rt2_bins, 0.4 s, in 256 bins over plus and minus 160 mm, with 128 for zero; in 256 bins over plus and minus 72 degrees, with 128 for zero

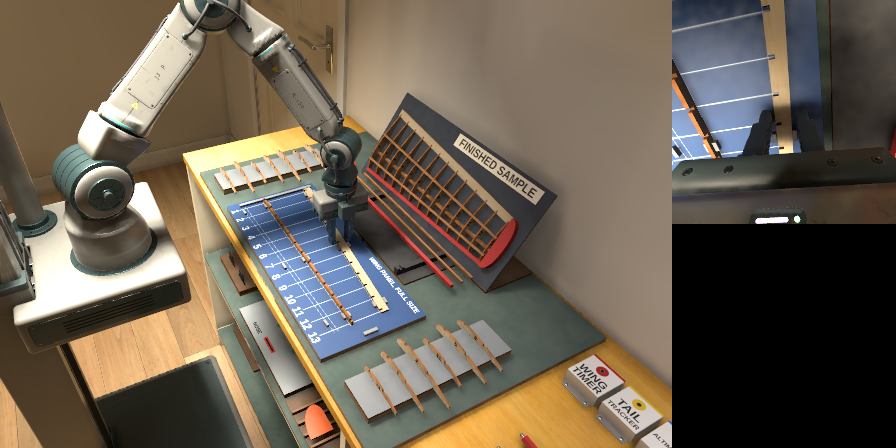R 512 -114 36, 0 -2 -100, 100 -8 0, 27. Base. Camera 65 -926 801, 37 69 -62, 89 -46 2

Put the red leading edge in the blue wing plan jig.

0 133 134 154 128 128 128 192 128 128 128
